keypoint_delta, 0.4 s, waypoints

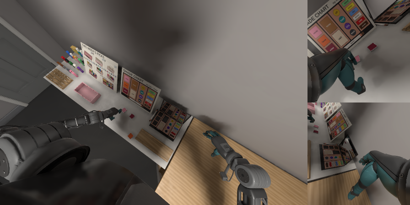R 316 633 -10, -1 100 1, -18 -1 98, 96, tips 15 -12 123, 21 106 124, 4 106 125, -13 107 122. L -317 869 215, 1 100 -1, -69 1 -72, 30, tips 16 -16 107, 16 -78 107, 7 -44 74, -10 -40 66. Base. Head 35 69. Camera 897, 0 93 36, 100 0 0

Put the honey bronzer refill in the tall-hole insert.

R500500500500500500500500500t500500500i500500500r500500500 L368514526519499489477499513t501500500i500501500m500500500r500500500 B500500500
